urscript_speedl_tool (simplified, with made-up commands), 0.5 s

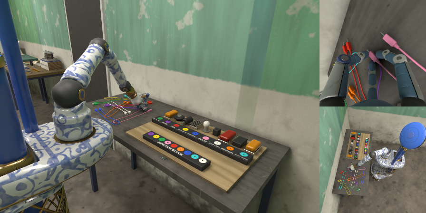R -107 541 1355, 43 76 49, -49 65 -57, 21, tips 0 -20 147, 16 8 145, -16 7 146. Base. Camera 558, 0 37 93, 100 -1 0

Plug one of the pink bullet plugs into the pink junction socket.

speedl(in_tool([-0.003, 0.000, 0.006, 0.00, -0.02, -0.03]), a=5)
rq_move(235)
set_thumb([0.000, 0.015, 0.000])
set_index([-0.012, -0.008, 0.000])
set_middle([0.014, -0.011, -0.001])
set_base([0.000, 0.000, 0.000])
